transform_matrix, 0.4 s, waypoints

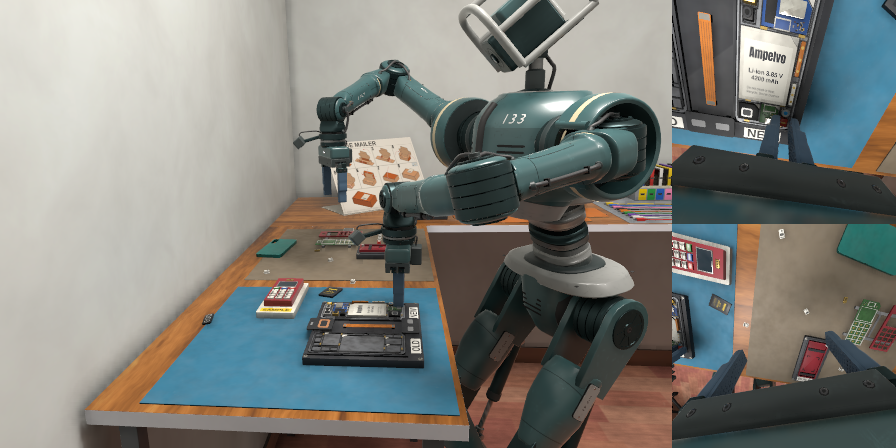R 362 -324 199, 1 0 -100, 0 -100 0, 110. L 340 7 33, 1 0 -100, -47 -88 0, 13. Base. Camera 756 898 429, -30 -92 -23, -95 32 -4
right matrix: 1.000 -0.001 0.008 0.362 -0.001 -1.000 0.004 -0.324 0.008 -0.004 -1.000 0.199; gripper: 0.110
left matrix: 0.883 -0.470 0.007 0.340 -0.470 -0.883 -0.001 0.007 0.007 -0.002 -1.000 0.033; gripper: 0.013
base: 0.000 0.000 0.000

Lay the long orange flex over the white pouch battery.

right matrix: 1.000 0.000 0.001 0.362 0.000 -1.000 0.000 -0.324 0.001 0.000 -1.000 0.199
left matrix: 0.883 -0.469 0.006 0.341 -0.469 -0.883 0.000 0.008 0.005 -0.003 -1.000 0.044
